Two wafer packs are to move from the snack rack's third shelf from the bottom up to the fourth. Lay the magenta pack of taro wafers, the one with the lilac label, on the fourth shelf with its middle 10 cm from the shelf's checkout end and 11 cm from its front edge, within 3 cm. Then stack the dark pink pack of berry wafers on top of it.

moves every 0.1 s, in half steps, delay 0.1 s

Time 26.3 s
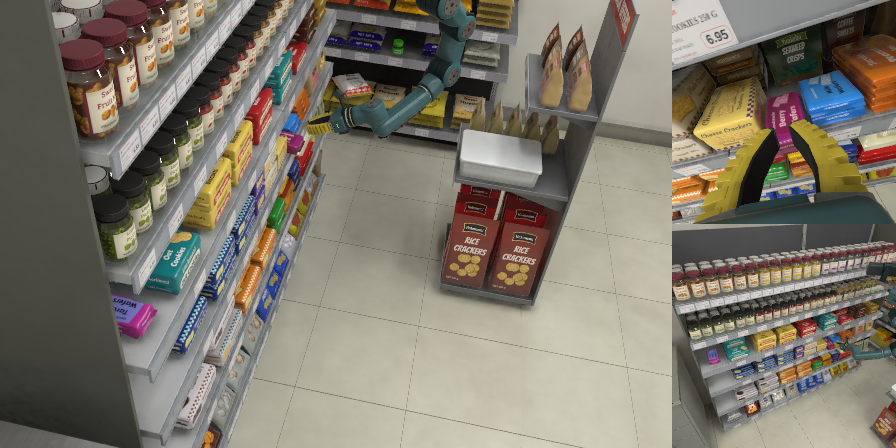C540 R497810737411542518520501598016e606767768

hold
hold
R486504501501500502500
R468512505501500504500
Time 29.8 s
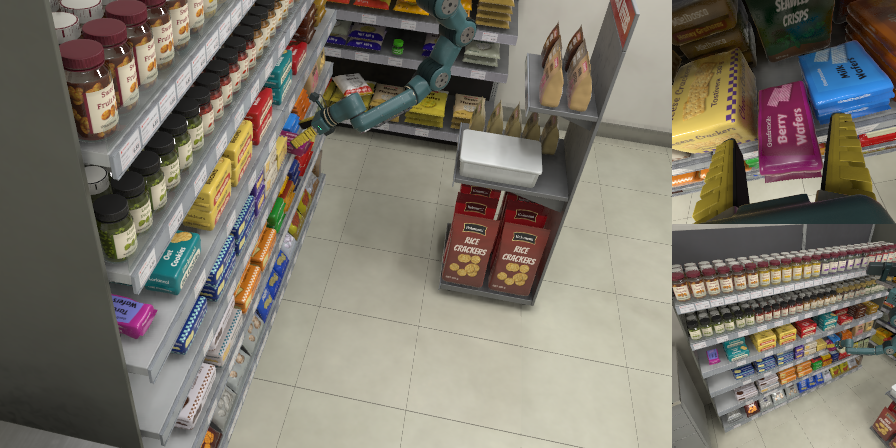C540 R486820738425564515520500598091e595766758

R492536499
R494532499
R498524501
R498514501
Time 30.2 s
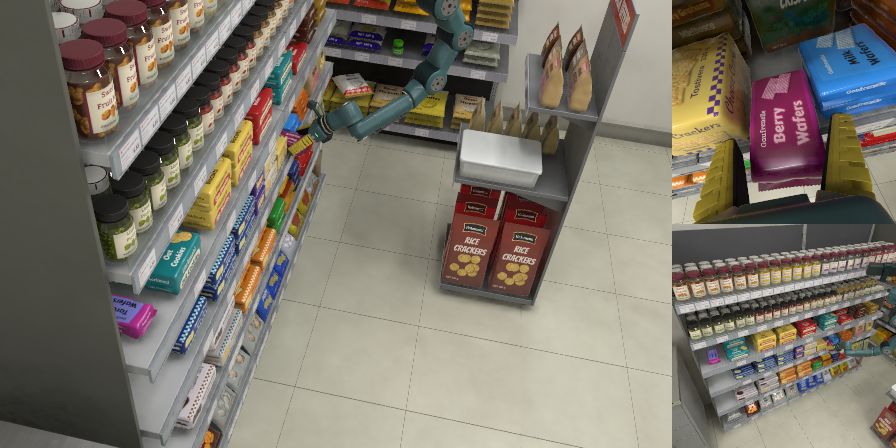C540 R484828738425564516520500598091e592768756

hold
hold
R503500500500500500462
hold
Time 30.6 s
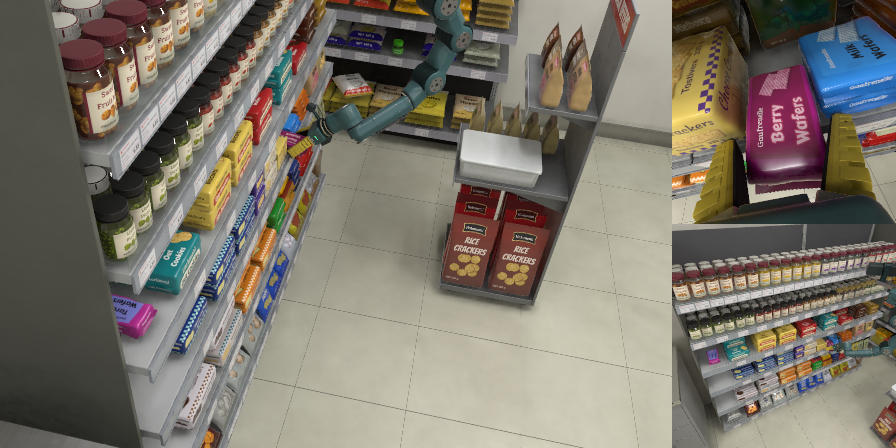C540 R484830738425564516520500598091e592769755

hold
hold
hold
hold
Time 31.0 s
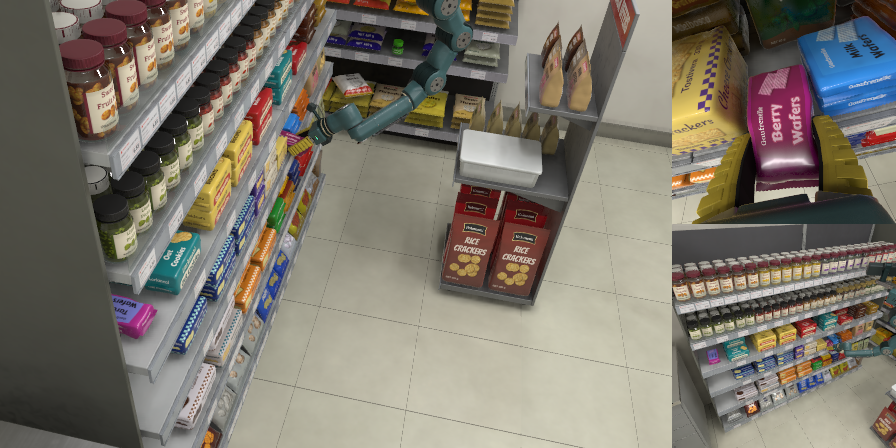C540 R484830738425564516520500598064e592769755

hold
hold
R504492499500500500497
R509484498500500503500
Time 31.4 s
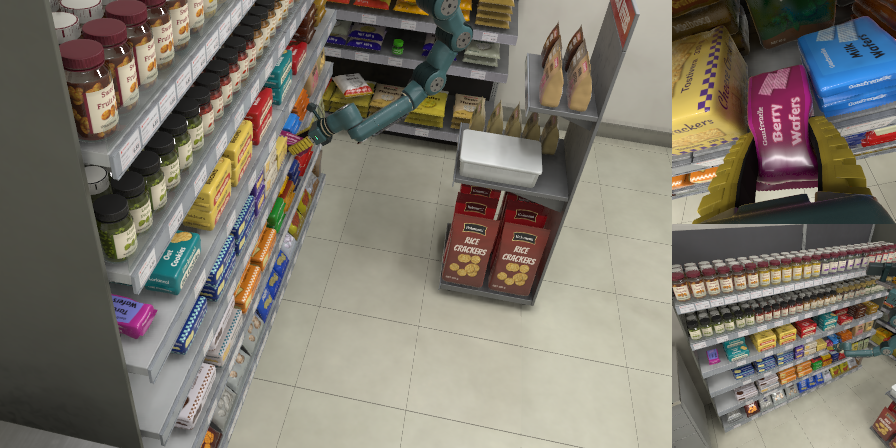C540 R484829738425564516520500598055e592769755

R523476497501498504500
R539466491501498504500
R564466487501500507500
R581470483501500507500
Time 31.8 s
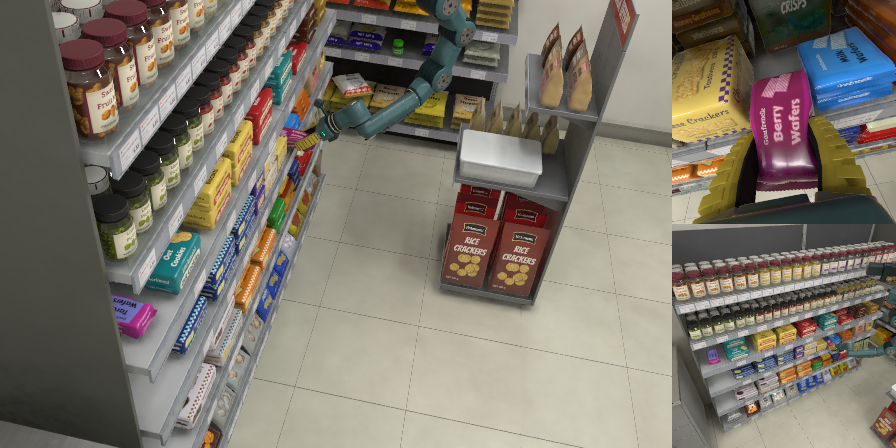C540 R491823737423562515520500598054e597767759

R588470478502500506500
R576466467501500504500
R548456448501500504500
R521444431
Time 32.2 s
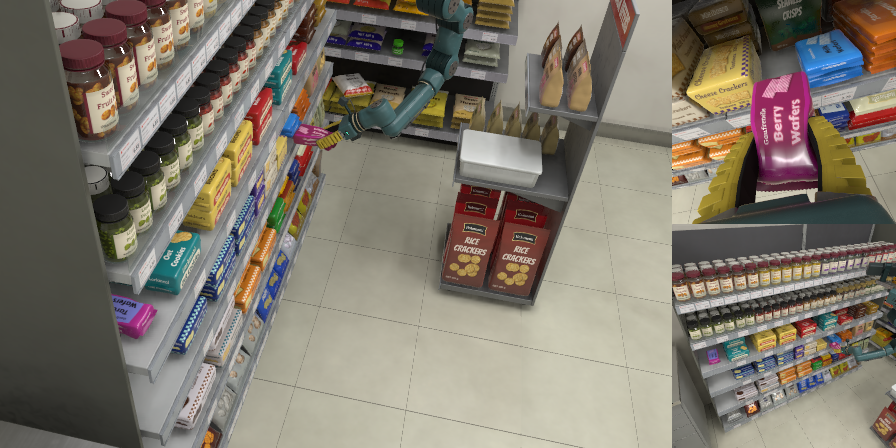C540 R509816731421559516519500598054e604763772

R500436418
R489432414
R488430412
R488428412
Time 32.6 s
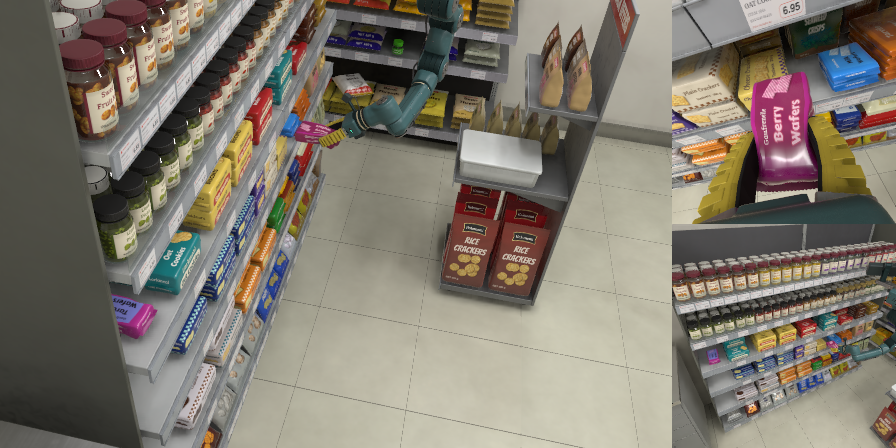C540 R508802713420558516519500598054e595764767

R489428416
R488426419
R491422422
R491416425
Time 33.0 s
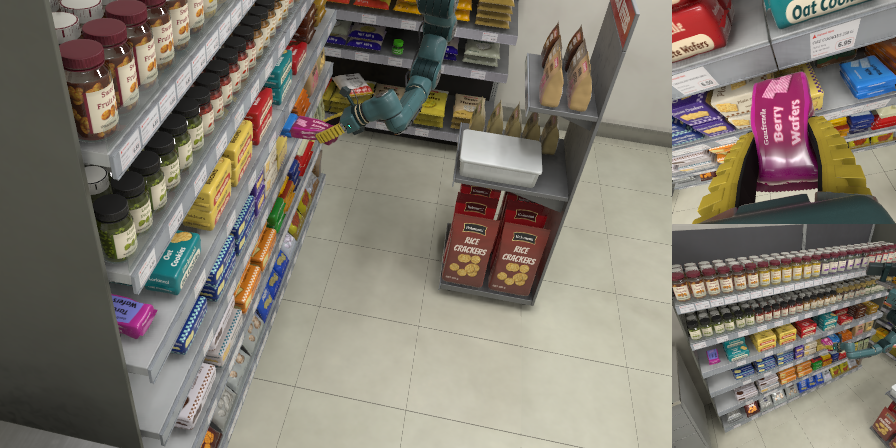C540 R506787695420558516520500598054e588763752

R493416428
R492416429
R492414429
R492414429
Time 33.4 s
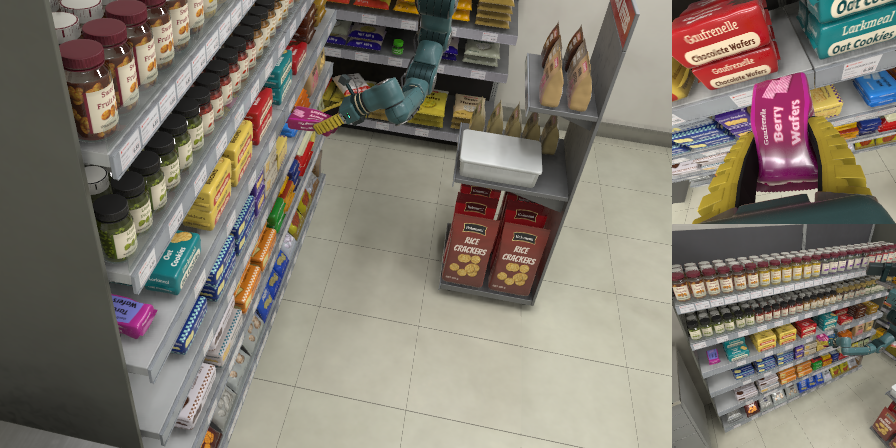C540 R504771681420558516520500598054e582758735

R493420431
R492426437
R495444453
R497464471
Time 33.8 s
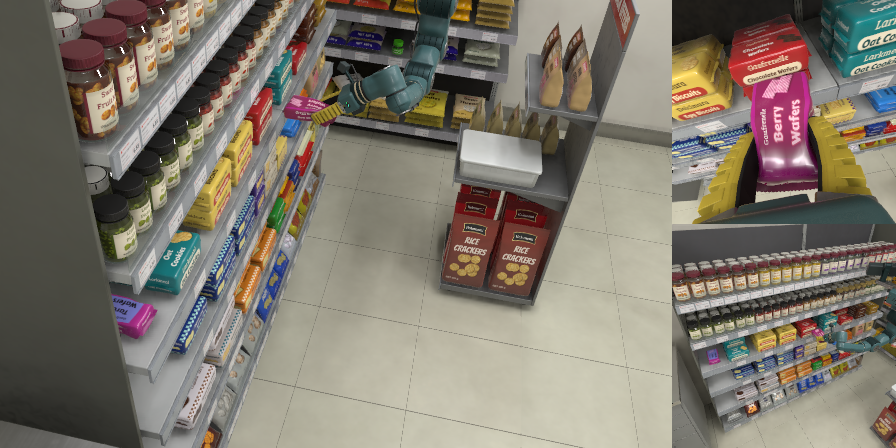C540 R502751665420558516520500598054e577749718

R500482487
hold
hold
hold
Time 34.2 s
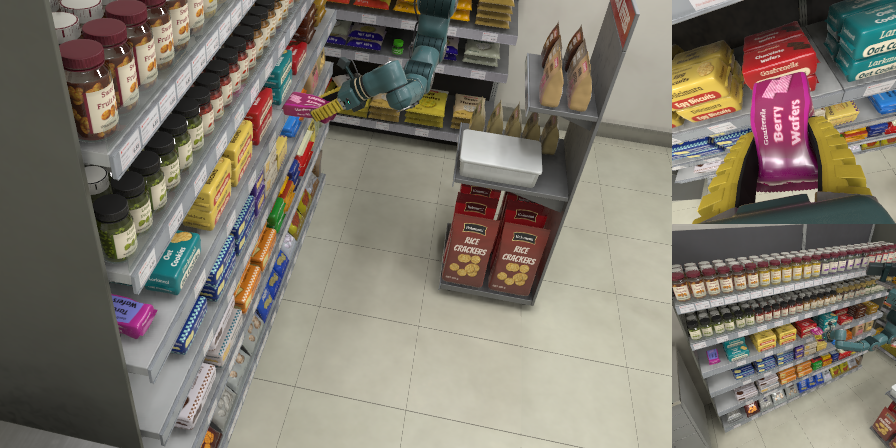C540 R502748662420558516520500598054e576746713

hold
hold
B500502500
B500506500
B500512500
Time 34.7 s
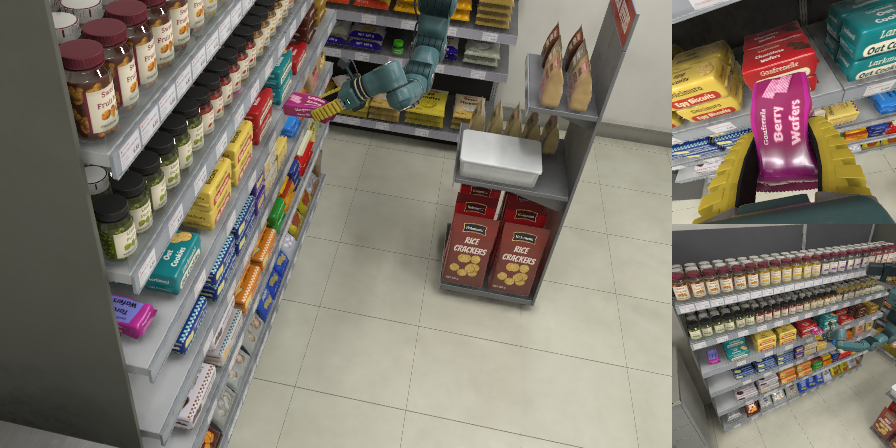C540 R502748662420558516519500598054e576746713

B500518500
B500524500
B500530500
B500536500
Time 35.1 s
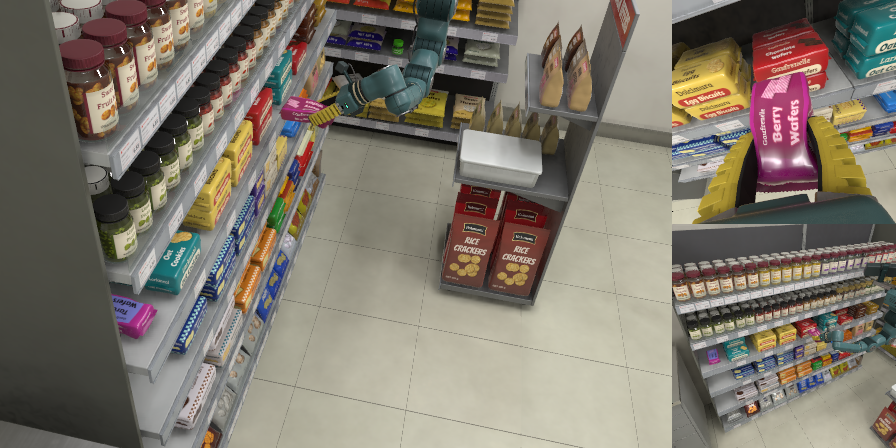C540 R501748655420558516519500598054e575746706

B500541500
B500545500
B499550499
B499555499
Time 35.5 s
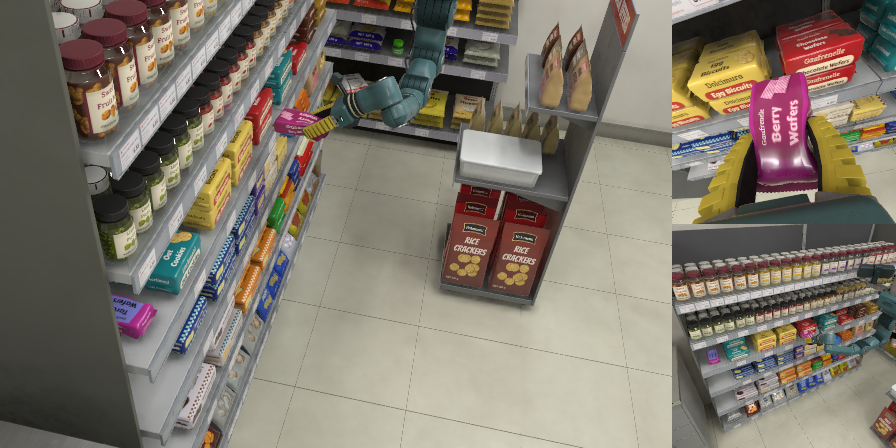C540 R497748638420558516519500598054e571746689

B500559500
B500562500
B499565500
B499568500
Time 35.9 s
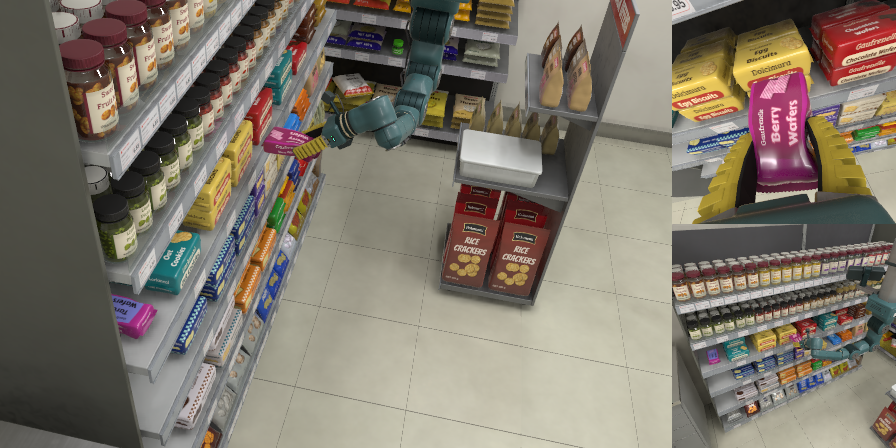C540 R493748617420558516520500598054e566746664

B500570500
B500571500
B499572499
B499573499
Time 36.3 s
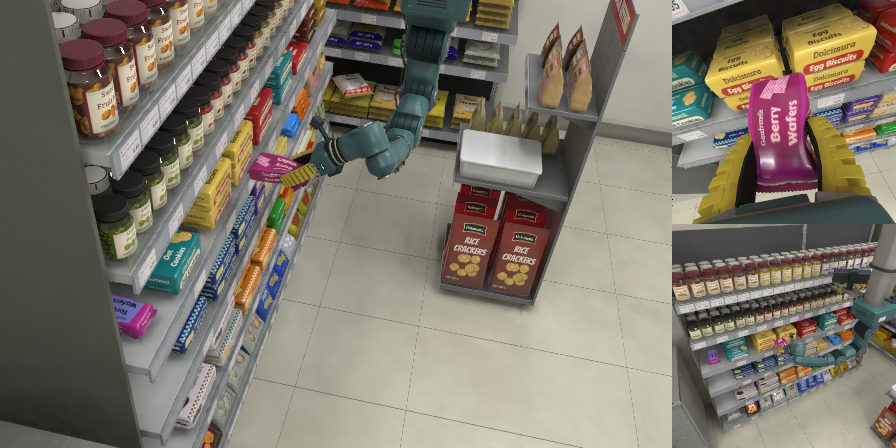C540 R486748584420558516520500598054e560746634

B500573500
B500573500
B499571500
B499570500
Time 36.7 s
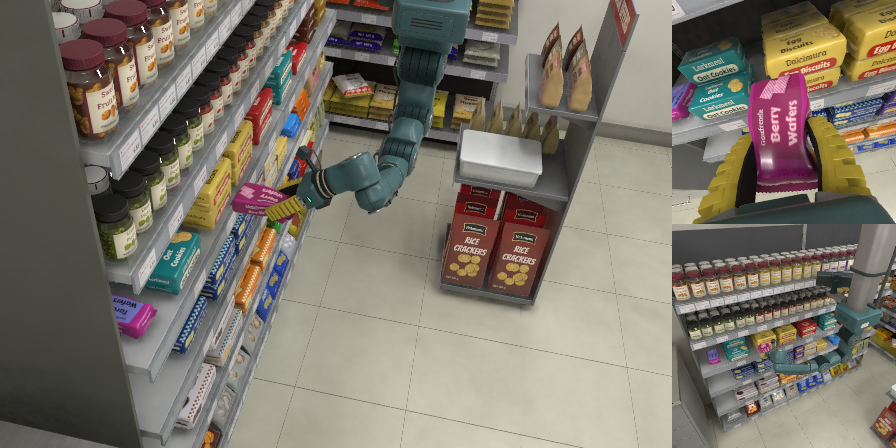C540 R480748556420558516520500598054e553746603

B499568500
B499565499
B500562499
B500558500
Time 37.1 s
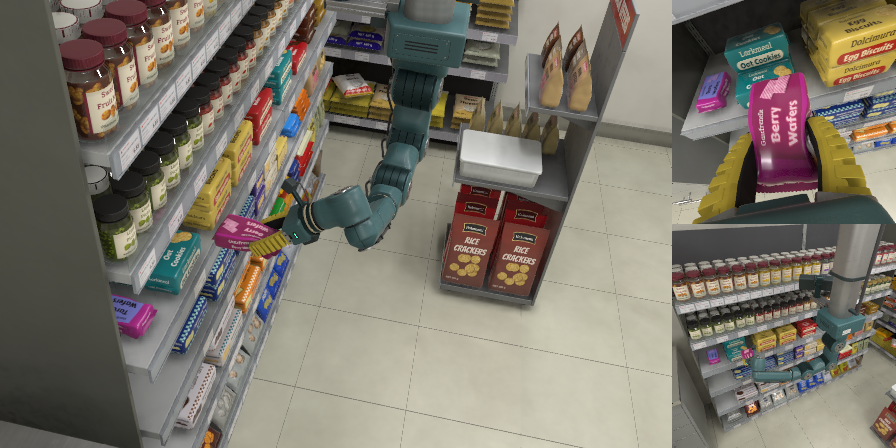C540 R474748523420558516520500598054e548746574

B499554500
B499550500
B500546500
B500541500
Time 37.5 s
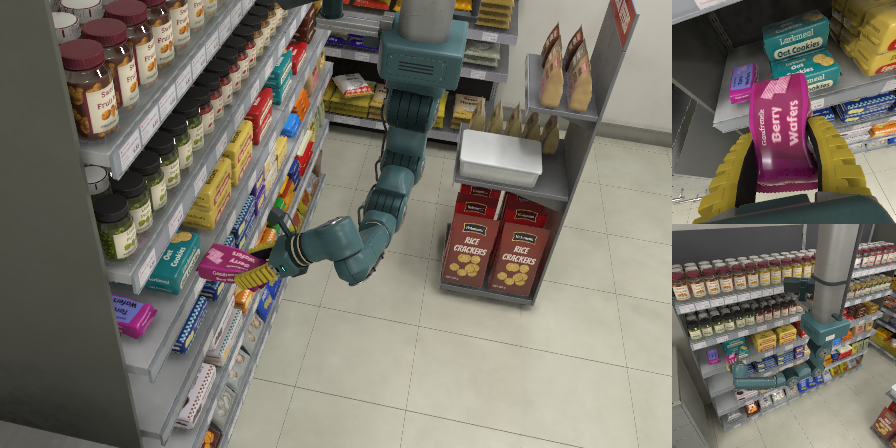C540 R469748499420558516520500598054e543746550

B499535500
B499529500
B500524500
B500518500
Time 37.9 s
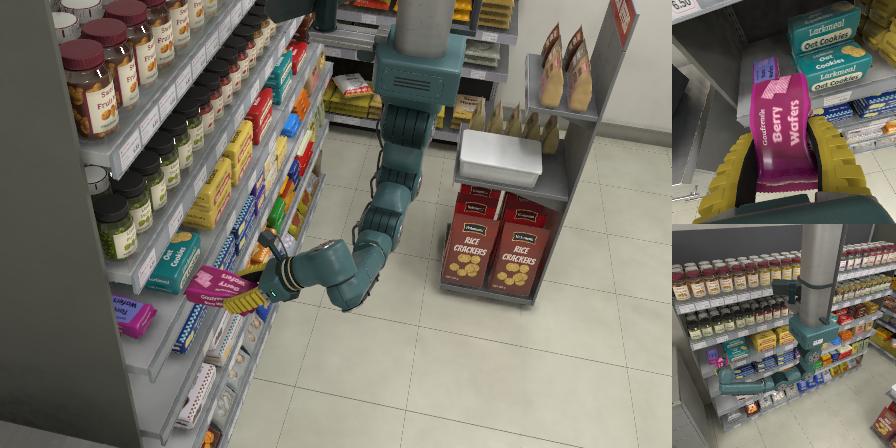C540 R466748484420558516520500598054e540746534

B500512500
hold
hold
hold
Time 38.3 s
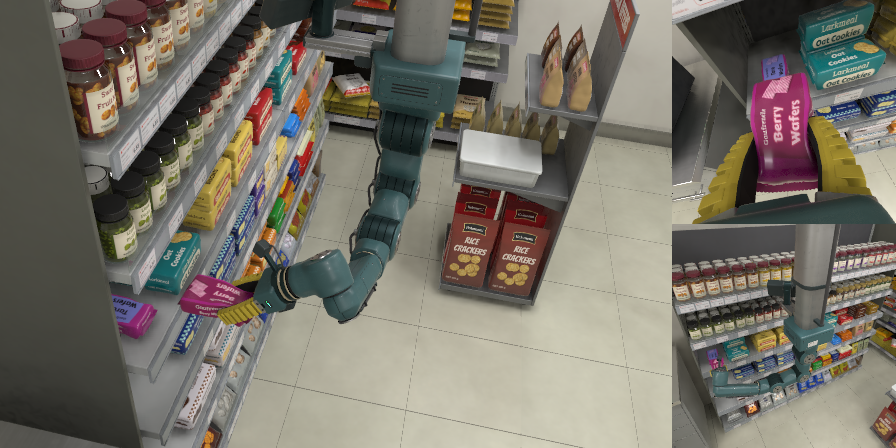C540 R464748478420558516520500598054e539746529

R500500500
hold
hold
R487500500500498500500
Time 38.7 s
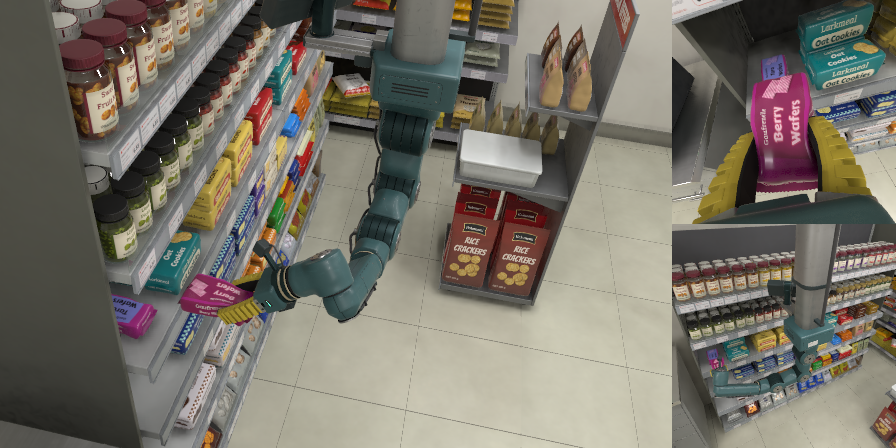C540 R464748479420558516520500598054e539746529

R469500500500496500500
R443502500500494500500
R424506502500492500500
R411512505500494503500
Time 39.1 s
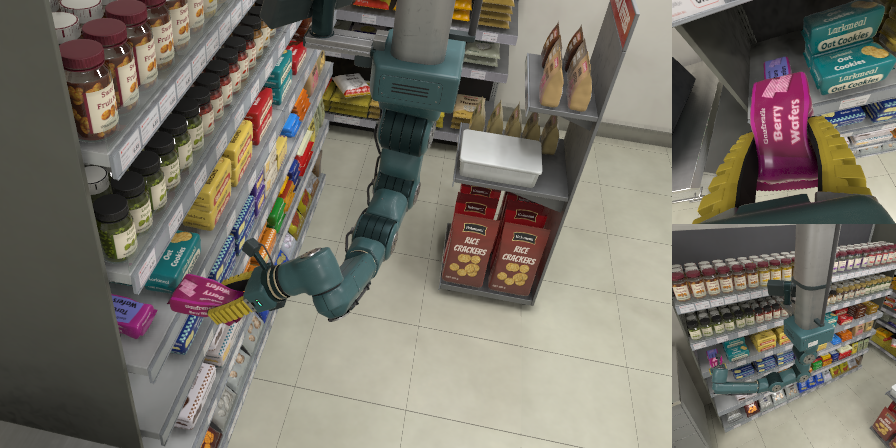C540 R458749479420558514517500598054e536745529

R407520509500496503500
R406524514
R406526517
R410526516
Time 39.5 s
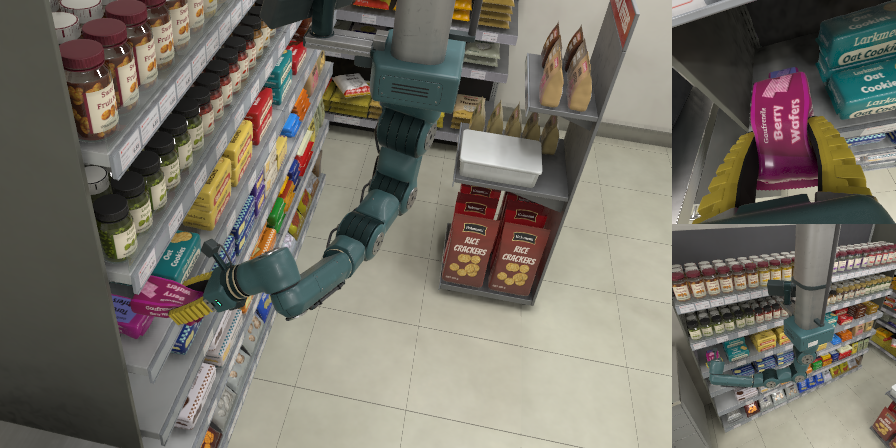C540 R438753481419558512515499599054e527744528

R415520515
R422516515
R429514514
R445514511
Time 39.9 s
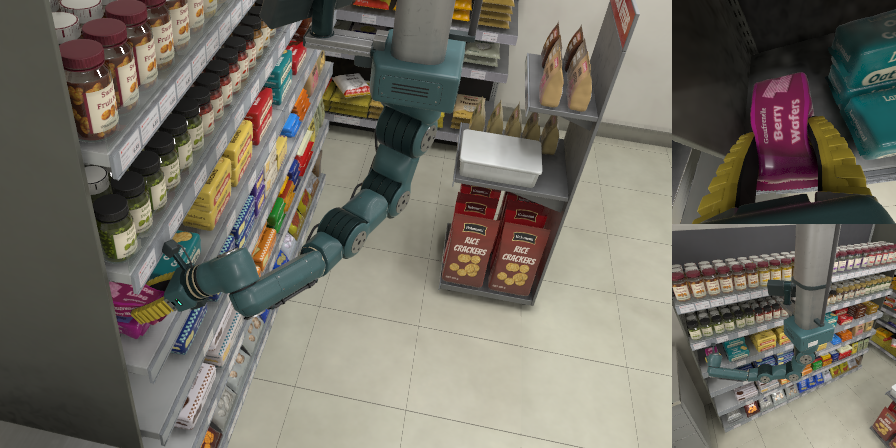C540 R419758485419558512515499599054e518741527

R462514507
R480518504
R490516500
R497514500500498500500
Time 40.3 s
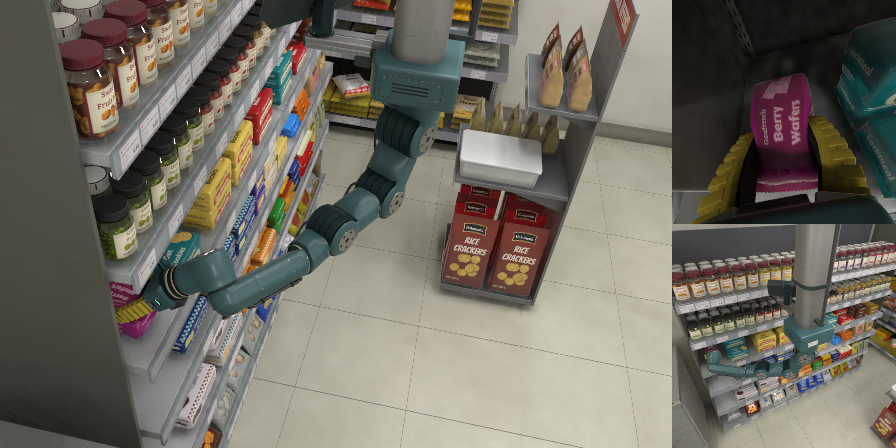C540 R410761486419558512515500599054e513739526

R500508500
R500504500
hold
hold
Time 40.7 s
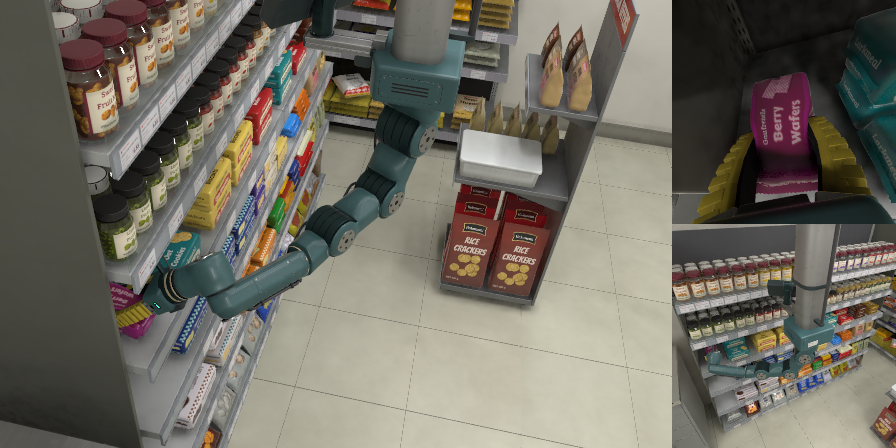C540 R410763486419558511514500599054e513740526

hold
hold
R501502502
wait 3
R500502500500500500537
hold
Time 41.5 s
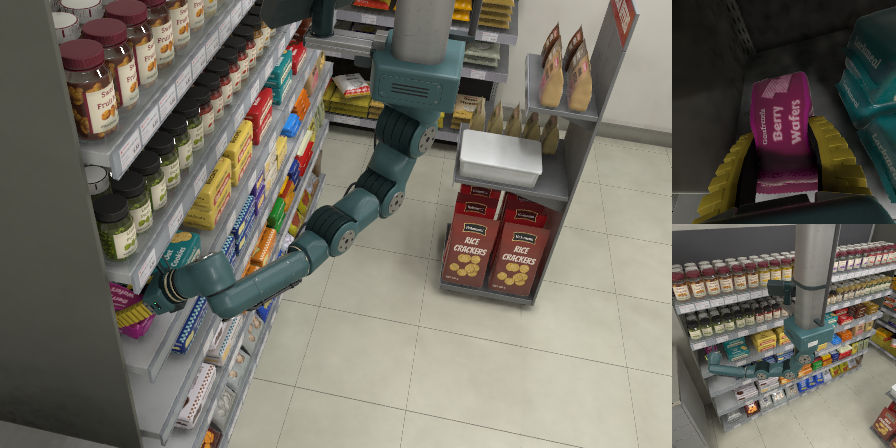C540 R410763487419558511514500599054e513740527

hold
hold
hold
hold
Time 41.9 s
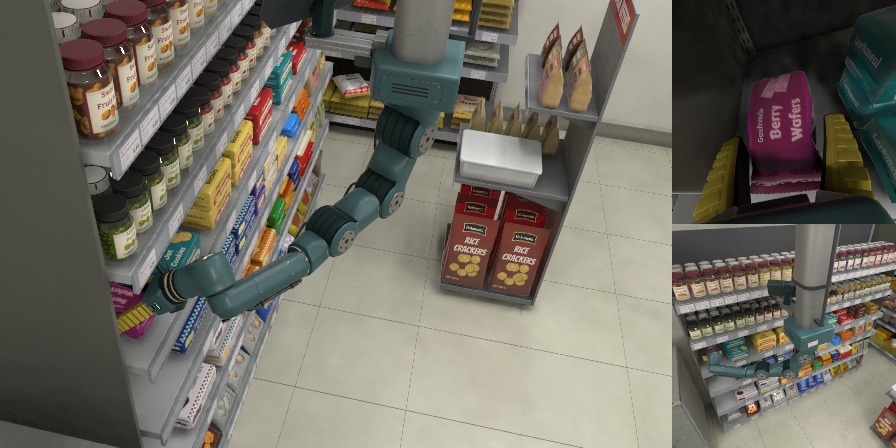C540 R410763487419558511514500599083e513740527

R504496499
R512492498
R527486496
R545480492
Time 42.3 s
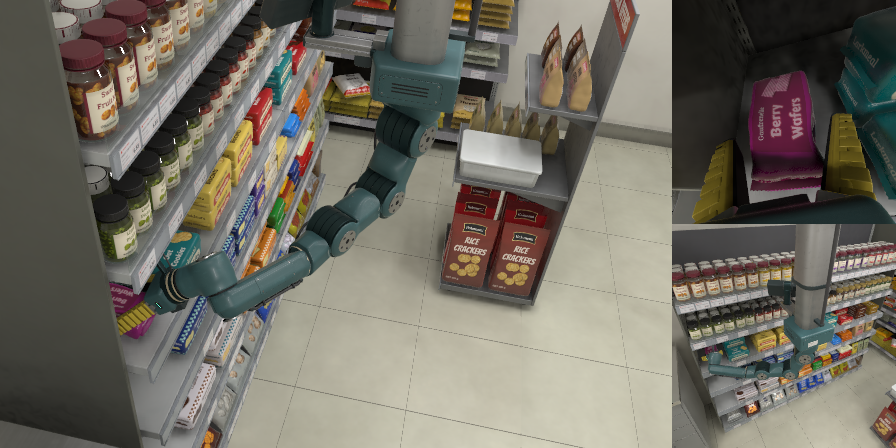C540 R411763486419558511514500599092e514741527

R564478487500502500500
R578478485500504500500
R589480482500506500500
R596482481500506500500
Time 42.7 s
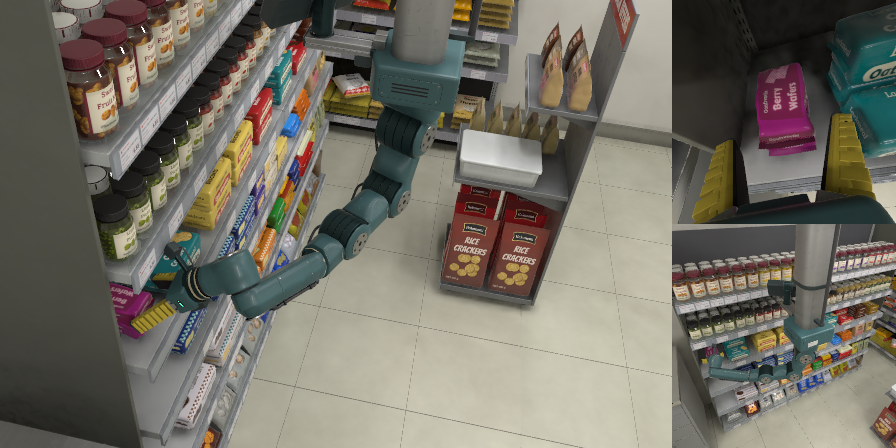C540 R424758484419558512514500599092e521744528

R596484481502506499500
R591486482502506499500
R575488485
R552492491500504500500
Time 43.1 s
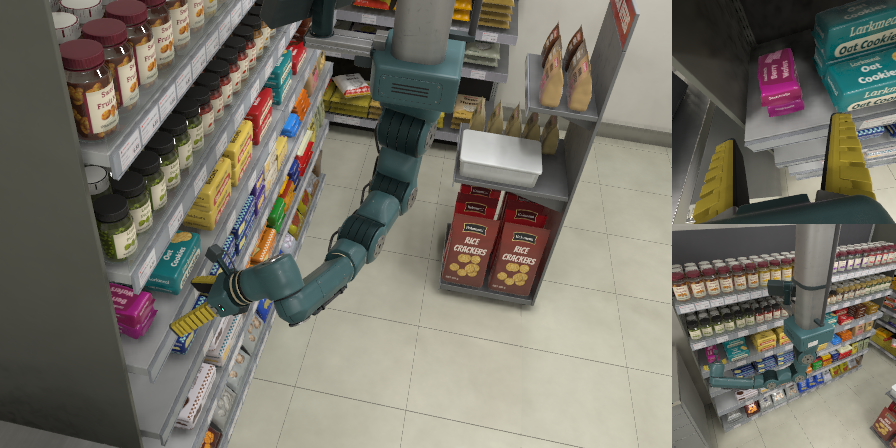C540 R442755480420558514518500598092e530746528

R527496496
R510498497
hold
hold
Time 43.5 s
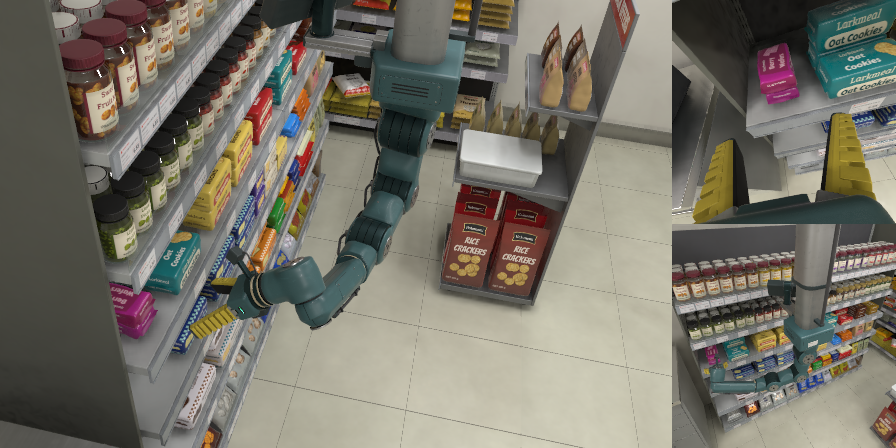C540 R452753478420558516519500598092e533747528

hold
hold
hold
hold
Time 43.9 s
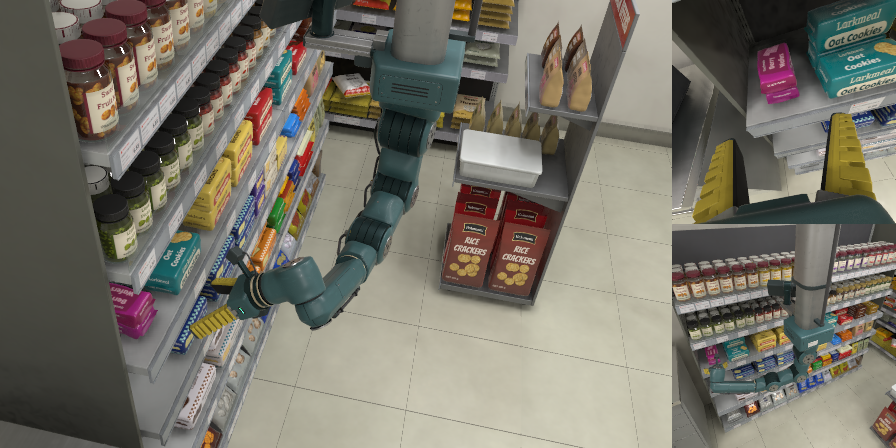C540 R452753478420558516520500598092e533747528

hold
hold
hold
hold
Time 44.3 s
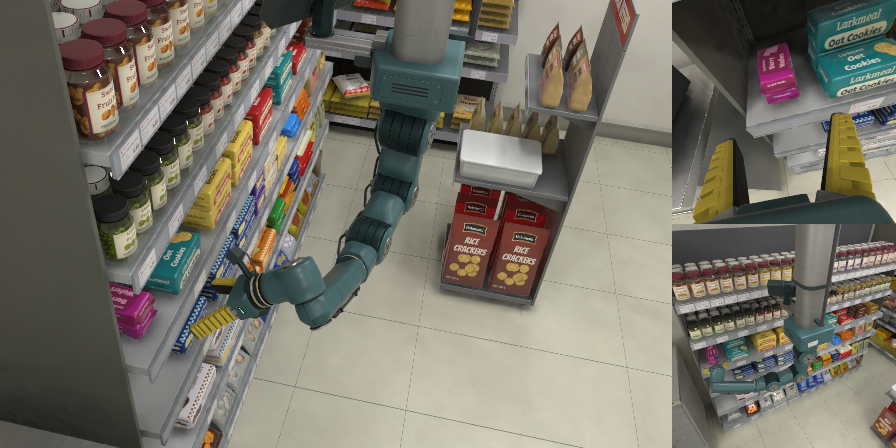C540 R452753478420558516520500598092e533747528

done
